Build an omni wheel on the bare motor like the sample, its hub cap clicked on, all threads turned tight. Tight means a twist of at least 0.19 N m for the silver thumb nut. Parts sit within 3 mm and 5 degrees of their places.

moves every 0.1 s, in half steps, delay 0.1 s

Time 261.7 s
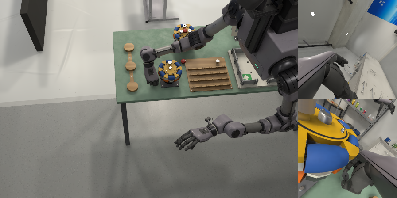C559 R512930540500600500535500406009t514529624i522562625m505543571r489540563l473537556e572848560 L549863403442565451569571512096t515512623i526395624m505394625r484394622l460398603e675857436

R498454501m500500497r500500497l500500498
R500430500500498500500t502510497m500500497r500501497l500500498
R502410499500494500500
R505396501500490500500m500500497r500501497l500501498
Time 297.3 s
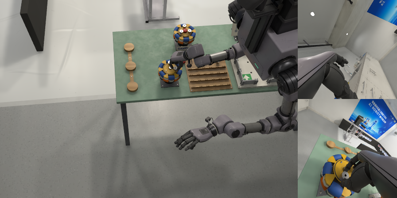C559 R545899548500600500408500540007t516531624i522562625m505545563r488543556l472540551e648852554 L549863403442565451569571512096t515512623i526395624m505394625r484394622l460398603e675857436

R498498501500524500500
R498498501500516500500
Rt506534484
hold
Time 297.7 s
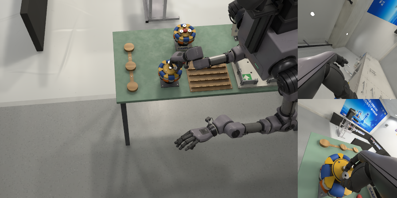C559 R545899548500600500416500554007t516531624i522562625m505545563r488543556l472540551e647853549 L549863403442565451569571512096t515512623i526395624m505394625r484394622l460398603e675857436

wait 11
Rt504518494i499483494
Rt501500500i500499500
Rt500499500i500501500
hold
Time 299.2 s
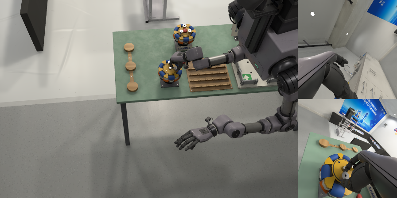C559 R545899548500600500416500555009t515530624i522562625m505545563r488543556l472540551e646853549 L549863403442565451569571512096t515512623i526395624m505394625r484394622l460398603e675857436

Rt500501500i500501500
Rt500501500i500501500
Rt500497499i500505500m500500501
Rt500494499i500506500m500499505r500498504l500499504
Ri500504500m500500506r500497507l501497505
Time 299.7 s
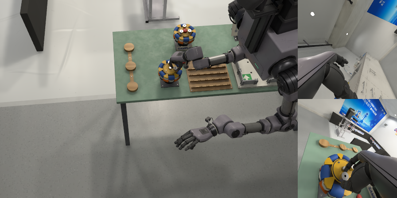C559 R545899548500600500416500554014t515527624i522566625m505545563r488543556l472540551e646853549 L549863403442565451569571512096t515512623i526395624m505394625r484394622l460398603e675857436

Rt500498500m500500506l501498506
Rm500500506r500499505l500499504
Rm500499505r500500504l500500503
R501502502500482500500t500501500l500500502
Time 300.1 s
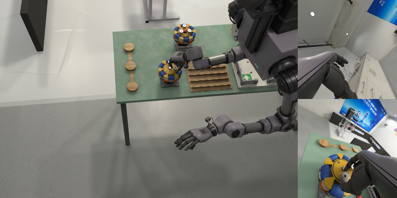C559 R545899548500600500416500554018t515523624i522569625m505544571r489540564l473538557e646853549 L549863403442565451569571512096t515512623i526395624m505394625r484394622l460398603e675857436

R500502500500450500500m500500502
R499500503501426502500
R497498502500420500500l500500501
R497498502500418500500
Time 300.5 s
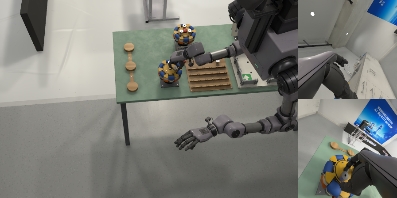C559 R545899549500600501402500520017t515524624i522569625m505544574r489540566l473538559e648851559 L549863403442565451569571512096t515512623i526395624m505394625r484394622l460398603e675857436

R497498499498416501500
R497500499498416501500
R497500499497418499500
R497498499497416499500
